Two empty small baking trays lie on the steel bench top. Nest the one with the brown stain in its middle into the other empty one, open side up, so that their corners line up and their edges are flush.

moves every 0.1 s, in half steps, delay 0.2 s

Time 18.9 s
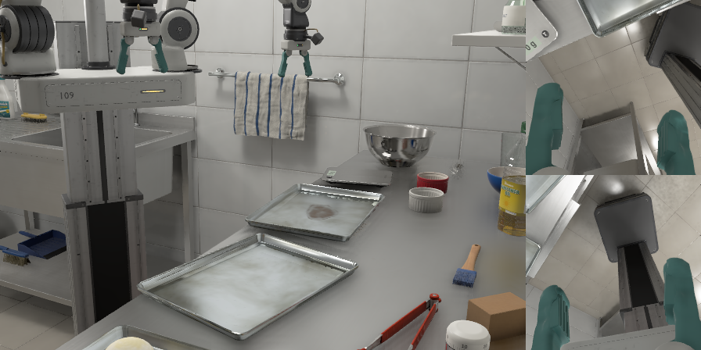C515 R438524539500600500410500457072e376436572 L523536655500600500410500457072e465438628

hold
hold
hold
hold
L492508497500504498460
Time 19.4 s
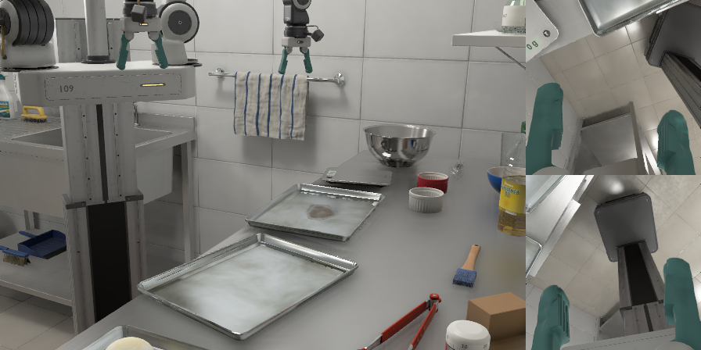C515 R438523539500600500410500457072e377434572 L523535655500600500410500457072e466436628

L490520490501508496460
L481542478501516494460
L475560469499524494500
L466580461499530492463
L463590457500534488500
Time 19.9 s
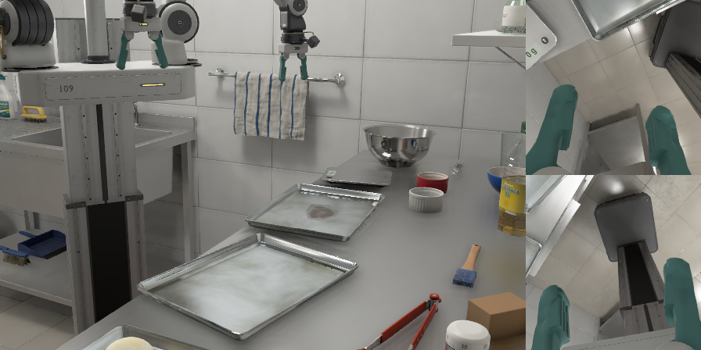C515 R438523539500600500410500457072e377434572 L520543652503600500406503466032e467437628

L461594455500536488500
L463594455500536488500
L463596455500536488500
L463598455500538488500
L465598455500538488500
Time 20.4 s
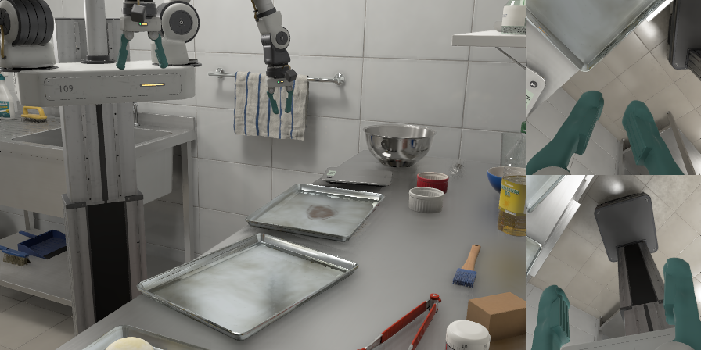C515 R438523539500600500410500457072e377434572 L511567641512599498401512495016e477443634

L469598456500536488500
L472600454498536487500
L477600457498536487500
L484594463500534488500
L491582470500528490500e549596513
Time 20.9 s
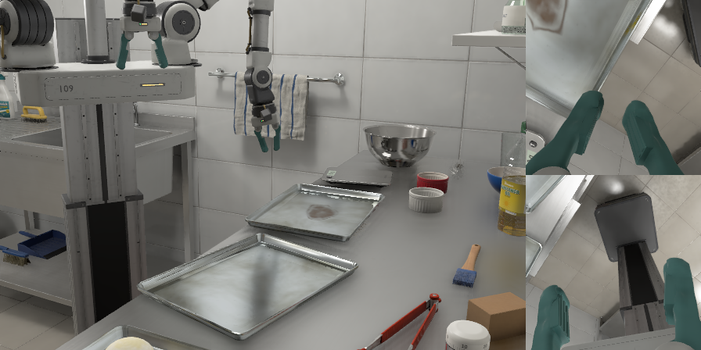C515 R438523539500600500410500457072e377434572 L505592630520598492406521526016e494464646

L500560480501520492500e531570508
L502538490501512496500
L503516496
L500504500
hold
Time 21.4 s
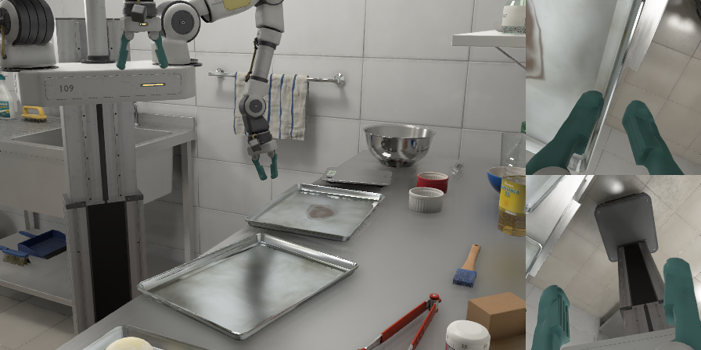C515 R438523539500600500410500457072e377434572 L504606626523597489412526540016e502480647

hold
hold
hold
L496496501
hold
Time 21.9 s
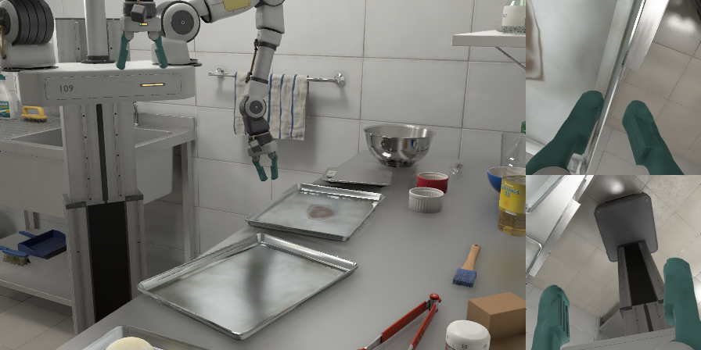C515 R438523539500600500410500457072e377434572 L505606626523597489412526540016e502480647

hold
L498498500
hold
hold
L500510498
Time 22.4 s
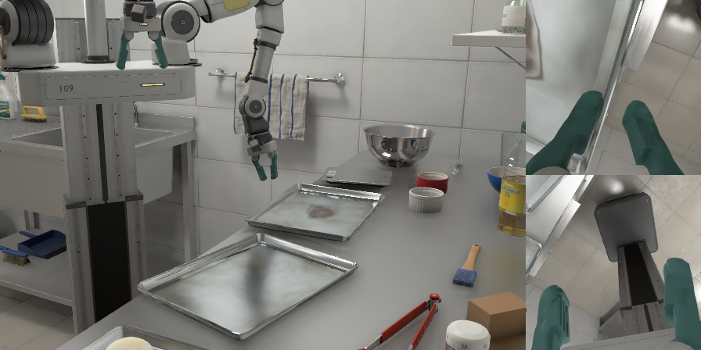C515 R438523539500600500410500457072e377434572 L504606626523597489412526540016e502480647

L502526498
L507546497
L511558498500502498500
L511562496
L509558495e508560501
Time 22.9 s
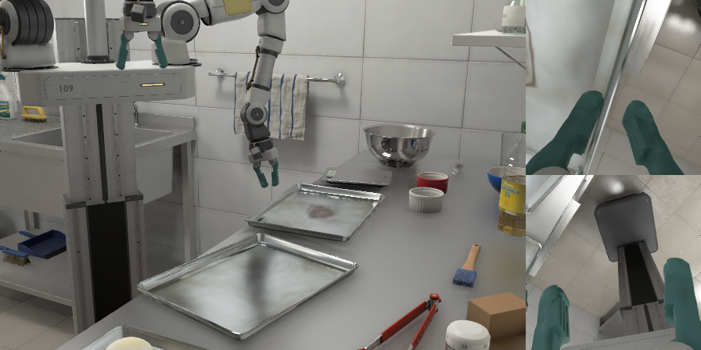C515 R438523539500600500410500457072e377434572 L506614625523597489412526540016e504488647

L505542495500500500500
L501526496
L500514498
L500508500
L500504500
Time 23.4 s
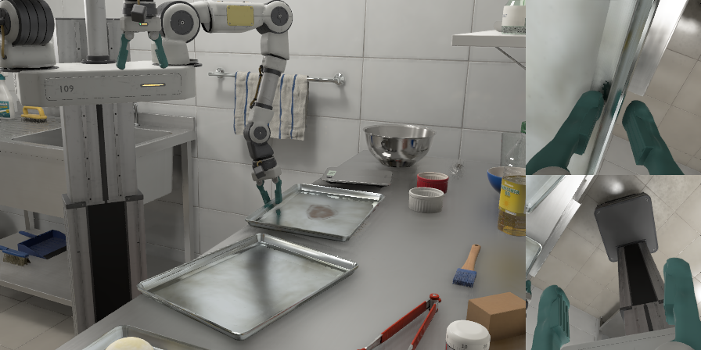C515 R438523539500600500410500457072e376434572 L508624624523597489412526541016e506498646

hold
hold
hold
L498498500500500500484
hold
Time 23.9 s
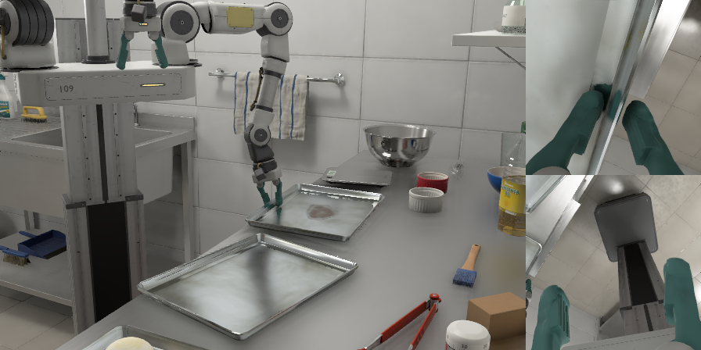C515 R438523539500600500410500457072e377434572 L508625624523597489412526541016e506499646

hold
hold
hold
hold
hold
